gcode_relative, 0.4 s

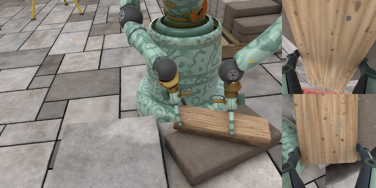R 295 235 335, -12 32 -94, 88 48 6, 83, tips 0 -49 95, 0 46 96. L 224 365 329, 10 25 -96, -86 -47 -21, 83, tips 0 47 96, 0 -48 96. Camera 703 532 829, -49 -61 -62, -73 68 -8

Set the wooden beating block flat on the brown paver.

T1 G91 G1 X1.2 Y-2.8 Z9.6
T1 M100 (thumb) 0.0 -17.7 -9.6
T1 M100 (index) 0.0 15.7 -7.2
T2 G91 G1 X0.0 Y0.0 Z0.0 A0.0 B0.0 C0.0 S69.3
T2 M100 (thumb) 0.0 1.1 0.0
T2 M100 (index) 0.0 0.1 -2.0
